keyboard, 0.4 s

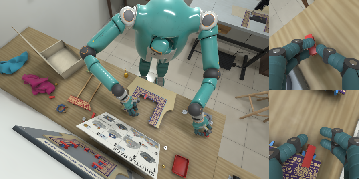R 10 815 206, 43 86 -28, -8 -27 -96, 20, tips 0 -20 145, 12 18 146, -12 18 147. L 437 810 64, 50 74 -45, -85 31 -42, 5, tips 0 12 145, 12 -8 145, -12 -14 147. Base. Camera 858, 0 91 41, 100 0 0

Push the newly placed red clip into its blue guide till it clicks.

R> d4 f2 s7 i5 e6 j7 L> x5
